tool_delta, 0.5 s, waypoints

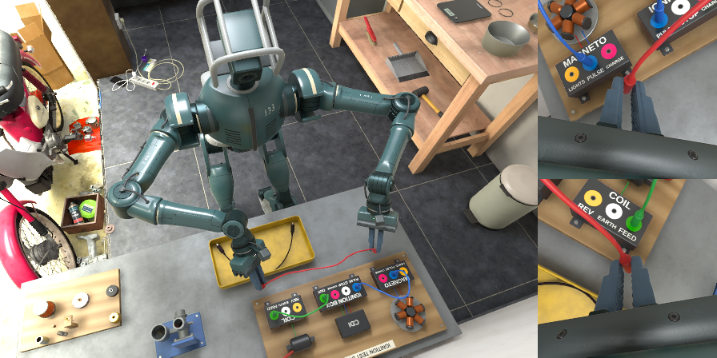R -18 963 226, 31 77 -56, -52 -36 -78, 11. L 335 965 337, 4 77 -64, -87 34 35, 11. Base. Camera 1050, 1 86 52, 100 -1 0

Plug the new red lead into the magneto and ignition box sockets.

R538471496497515540489 L502490490503517461489 B500500500
